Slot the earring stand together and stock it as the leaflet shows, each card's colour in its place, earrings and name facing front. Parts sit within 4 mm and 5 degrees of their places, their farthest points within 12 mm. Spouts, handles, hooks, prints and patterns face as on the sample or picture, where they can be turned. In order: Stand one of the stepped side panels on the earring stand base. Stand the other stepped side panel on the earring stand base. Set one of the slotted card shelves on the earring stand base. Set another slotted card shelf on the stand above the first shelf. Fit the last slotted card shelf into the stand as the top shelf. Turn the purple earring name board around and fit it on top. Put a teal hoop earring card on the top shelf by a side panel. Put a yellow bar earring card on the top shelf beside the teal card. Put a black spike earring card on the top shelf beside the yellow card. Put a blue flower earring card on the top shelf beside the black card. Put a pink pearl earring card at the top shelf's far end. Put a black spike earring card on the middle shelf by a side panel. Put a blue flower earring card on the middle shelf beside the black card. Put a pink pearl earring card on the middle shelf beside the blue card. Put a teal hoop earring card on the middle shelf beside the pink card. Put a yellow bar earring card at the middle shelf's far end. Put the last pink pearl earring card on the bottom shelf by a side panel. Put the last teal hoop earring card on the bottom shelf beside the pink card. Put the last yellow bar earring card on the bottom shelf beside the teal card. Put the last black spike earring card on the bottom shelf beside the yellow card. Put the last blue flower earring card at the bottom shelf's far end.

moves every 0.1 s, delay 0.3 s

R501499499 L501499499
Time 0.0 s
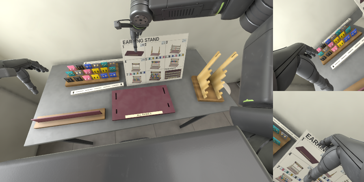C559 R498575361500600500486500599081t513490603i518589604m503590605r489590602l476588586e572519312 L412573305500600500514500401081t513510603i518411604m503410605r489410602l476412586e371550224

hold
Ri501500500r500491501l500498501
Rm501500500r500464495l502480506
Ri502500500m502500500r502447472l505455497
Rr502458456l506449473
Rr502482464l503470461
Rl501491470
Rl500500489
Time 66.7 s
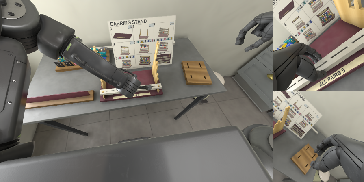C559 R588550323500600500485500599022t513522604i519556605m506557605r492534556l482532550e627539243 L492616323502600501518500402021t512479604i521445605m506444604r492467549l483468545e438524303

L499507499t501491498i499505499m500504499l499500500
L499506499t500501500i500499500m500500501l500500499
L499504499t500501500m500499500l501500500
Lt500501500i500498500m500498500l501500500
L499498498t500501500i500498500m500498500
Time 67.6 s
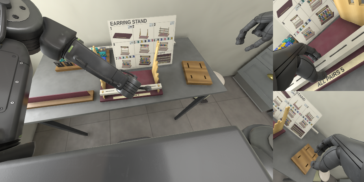C559 R588550323500600500485500599022t513522604i519556605m506557605r492534556l482532550e627539242 L492618322501600500518500402027t512482604i521443605m506442604r492467549l483468545e438525302

L499479500499501500500r500500502l500500501e497482493
L498475500498502500500e494480491
L492472500496506500500l500500501e480481489
L483470500493510501500r500500501l500500501e460488486
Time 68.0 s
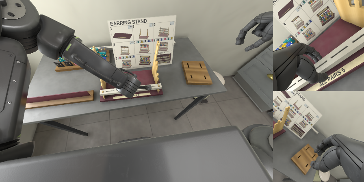C559 R588550323500600500485500599022t513522604i519556605m506557605r492534556l482532550e627539242 L492615322501600500518500402037t512486604i520437605m506436605r492467552l483468547e437524302

L466468497492514500500r500500501
L451468494492514500500
L441470490494512499500r499499501l500499501
L436472487496509500500e430487450
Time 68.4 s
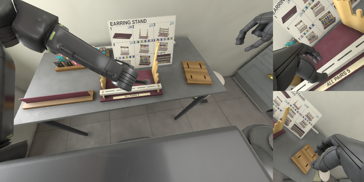C559 R588550323500600500485500599022t513522604i519556605m506557605r492534556l482532550e627539242 L490607323501600496513496401036t513485604i520437605m505436605r492467554l482468549e431518299

L435474484498506500500e429499445
L434475482e426516439
L433475481501501499500e428529432
L433476481e436533427
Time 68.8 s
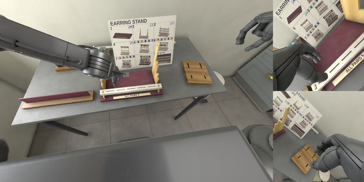C559 R588550323500600500485500599022t513522604i519556605m506557605r492534556l482532550e627539242 L476598321500599489500489401036t513485604i520437605m505436605r492466555l482467549e408513286

L433475480503498500500e446540423
L434474479503497500500e457544422
L435472479503496500500
L436471478503495500500
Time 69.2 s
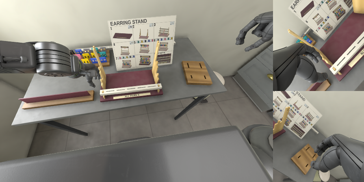C559 R588550323499600500485500599022t513522604i519556605m506557605r492534556l482532550e627539242 L454589316501599489496489401036t513485604i520437605m505436605r491466555l482467550e384520264

L437470478503495500500
L440469479503494501500
L451474482503495501500
Re499500500 L463479486502496501500e501522472
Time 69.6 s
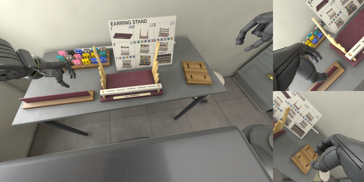C559 R588550323500600500485500599022t513522604i519556605m506557605r492534556l482532550e628539242 L431579309502600493499493400036t513485604i520437605m505436605r491466555l482467550e372535239

Re499500500 L472483489501497501500e502509479
Re499500500 L476485491501497501500e502500482
L477485491501497501500e502497483
Re500502500 L472479489501496501500e504494478
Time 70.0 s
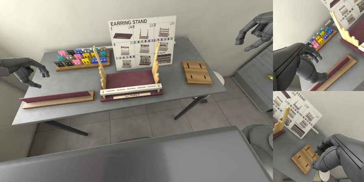C559 R588550323500600500485500599022t513522604i519556605m506557605r492534556l482532550e628539243 L414570304503600498504497400036t513485604i520437605m505436605r491466555l482467550e370549224

Re500502500 L464470485502496501500e506487473
L461465484502495501500e508481471
L463463484501496502500e508476473
L471468487501496502500e507478481
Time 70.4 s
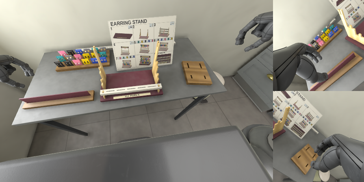C559 R588550323500600500485500599022t513522604i519556605m506557605r492534556l482532550e628539242 L406565301502600499508498400036t513485604i520437605m505436605r491466555l482467550e371549217

L479476490e506482487
L487485494500499501500e504488492
hold
hold
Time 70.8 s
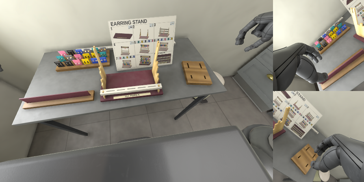C559 R588550323500600500485500599022t513522604i519556605m506557605r492534556l482532550e628539243 L394554296501600500513500401036t513485604i520437605m505436605r491466555l482467550e373542209

hold
L500499499
hold
B501499500
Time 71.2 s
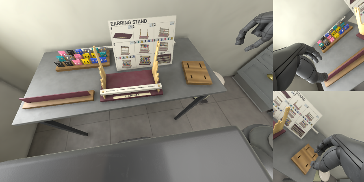C559 R588550323500600500485500599022t513522604i519556605m506557605r492534556l482532550e628539243 L390551295500600500513500401036t513485604i520437605m505436605r491466555l482467550e374539206

B506495500
B516489500
B527481500
B536475500
B543470501
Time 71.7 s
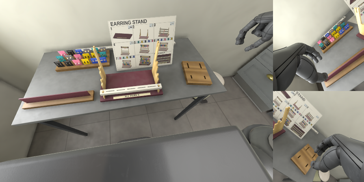C559 R588550323500600500485500599022t513522604i519556605m506557605r492534556l482532550e628539244 L390550295500600500514500401036t513485604i520437605m505436605r491466555l482467550e375539207

B548466501
B550464500
B549464500
B547466501
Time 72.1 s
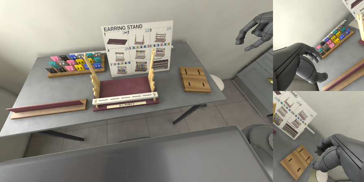C559 R588550323500600500485500599022t513522604i519556605m506557605r492534556l482532550e628539243 L390550295500600500513500401036t513485604i520437605m505436605r491466555l482467550e374539207

B542470501
B535475500
B526481500
B516489500
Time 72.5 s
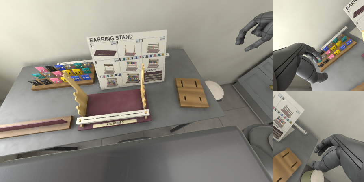C559 R588550323500600500485500599022t513522604i519556605m506557605r492534556l482532550e629539245 L390550295500600500514500401036t513485604i520437605m505436605r491466555l482467550e376539209

B506496500
hold
hold
hold
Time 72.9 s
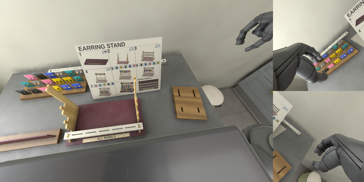C559 R588550322499600500485500599022t513522604i519556605m506557605r492534556l482532550e627539241 L390550294500600500514500401036t513485604i520437605m505436605r491466555l482467550e374539204

hold
hold
hold
hold
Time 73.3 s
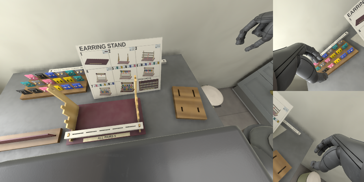C559 R588550323500600500485499599022t513522604i519556605m506557605r492534556l482532550e628539243 L390550295500600500514500401036t513485604i520437605m505436605r491466555l482467550e375539207

R497506504t500496500i500504500m500503500
R495514511501499500500t500490500i500510500m500509500e499494502
R492526522t500490500i500511500m500510500e499492508
R488535530502498500500t500493500e499497517
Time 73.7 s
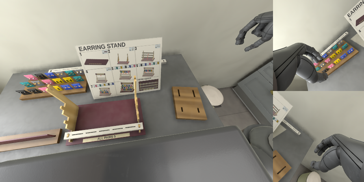C559 R588550323500600500485500599022t513522604i519556605m506557605r492534556l482532550e628539243 L390550295500600500514500401036t513485604i520437605m505436605r491466555l482467550e374539206

R485543537
R483547542502498501500
R482548544502498501500
R481549545
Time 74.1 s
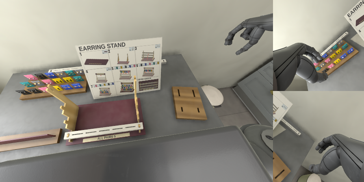C559 R586555328500600501485499599040t512513604i520566605m506566605r492534556l482532550e627537246 L390550295500600500514500401036t513485604i520437605m505436605r491466555l482467550e374539207

R480548545502499501500
R479548546
R477547546502500501500
R476547546
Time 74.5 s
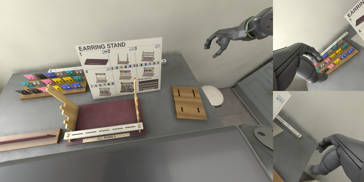C559 R580572343499600502482498598044t512511604i520568605m506568605r492534556l482532550e627545259 L390550295500600500514500401036t513485604i520437605m505436605r491466555l482467550e374539206

R474546545
R472545545501500500500e470535543
R469544545500500500500
R467543544
